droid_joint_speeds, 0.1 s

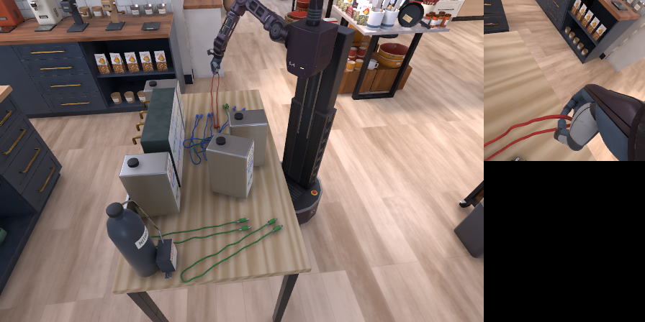R joints 26 113 -82 105 75 -30 118, 211 -553 1023, 24 34 -91, -19 -90 -39, 0, tips 14 27 91, 16 41 92, 6 38 53, -9 36 47, -18 35 42. Torso joints 836. Base. Camera 1145 716 1830, -47 -52 -71, -74 68 0

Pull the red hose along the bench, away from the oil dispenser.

[-0.08, -0.50, -0.16, -0.71, -0.19, 0.22, -0.05, 1.00, 0.000, 0.000, 0.000, 0.000, 0.000, 0.000, 0.000, 0.000, 0.000, 0.000, 0.000, 0.000, 0.000, 0.000, 0.000, 0.000, 0.000, 0.000, 0.00]
